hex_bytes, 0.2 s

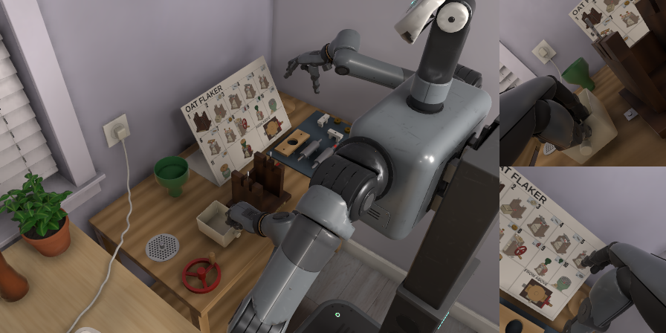R 178 820 1261, -12 99 9, -77 -15 63, 96, tips 17 -13 122, 29 106 123, 6 107 125, -13 40 67. L -35 1012 805, -31 92 23, 68 39 -62, 0, tips 16 -42 122, 24 -56 124, 6 -55 125, -13 -42 58. Base. Camera 1090, 0 69 72, 100 0 0

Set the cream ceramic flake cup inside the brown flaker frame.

80080080080080080000080080080080080080080080080080080080083694069C800800800FFF8008008008008008008008008007FE7F67ED800800800
